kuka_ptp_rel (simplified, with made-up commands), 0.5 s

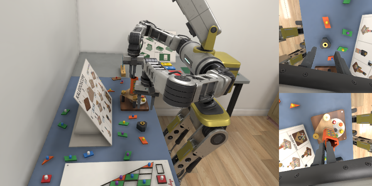R joints 104 44 -94 120 -79 90 -15, 364 -140 194, 0 0 -100, -100 0 0, 7. L joints 103 40 -100 128 -83 83 -16, 321 116 152, 0 0 -100, 98 -22 0, 49. Torso joints 372. Base. Camera 489 899 675, -15 -86 -49, -99 12 9

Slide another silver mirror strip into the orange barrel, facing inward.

R: PTP_REL {A1 2.44, A2 3.21, A3 2.30, A4 -0.45, A5 3.23, A6 3.48, A7 -3.03}
R: GRIP(8.4)
L: PTP_REL {A1 0.03, A2 -0.16, A3 0.02, A4 -0.03, A5 0.03, A6 0.03, A7 0.12}
